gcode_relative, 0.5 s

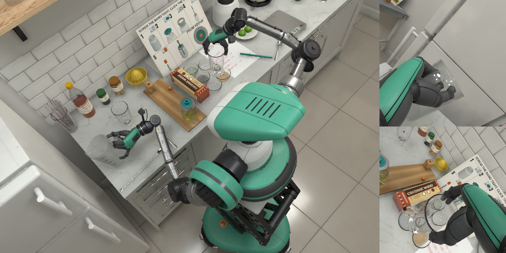R 429 -334 1176, 1 0 -100, 91 42 1, 73, tips 15 4 124, 23 93 126, 6 92 125, -10 43 56, -22 42 50. L 578 281 1076, 83 55 -12, 54 -84 -6, 0, tips 30 -38 122, 21 -32 77, 6 -35 79, -9 -31 73, -66 -97 90. Base. Camera -221 459 2229, 40 -33 -85, -77 -63 -12

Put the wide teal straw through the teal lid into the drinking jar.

T1 G91 G1 X0.0 Y0.0 Z0.0 A0.0 B0.0 C0.0 S58.7
T1 M100 (thumb) -1.2 0.1 -0.1
T2 G91 G1 X3.4 Y13.2 Z-10.5
